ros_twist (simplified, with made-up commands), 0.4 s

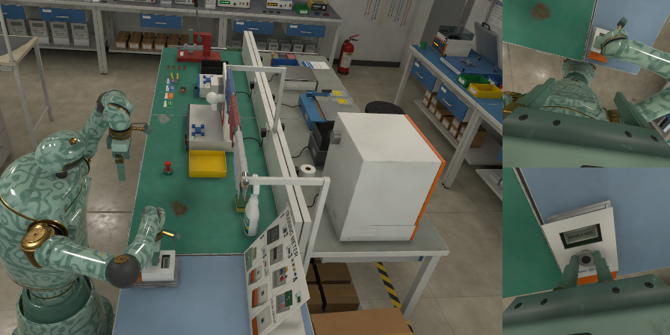R 437 -119 878, 1 0 -100, -3 -100 0, 29. L 345 -47 1255, 0 0 -100, 0 -100 0, 110. Base. Camera 554 -1221 2107, 15 80 -58, 99 -12 9

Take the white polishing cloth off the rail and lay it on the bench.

right_twist: {linear: {x: 0.000, y: -0.001, z: -0.001}, angular: {x: 0.00, y: 0.02, z: 0.00}}
right_gripper: {position: 0.045}
left_twist: {linear: {x: 0.000, y: 0.000, z: 0.000}, angular: {x: 0.00, y: 0.00, z: 0.00}}
left_gripper: {position: 0.110}
cmd_vel: {linear: {x: 0.000, y: 0.000}, angular: {z: 0.000}}
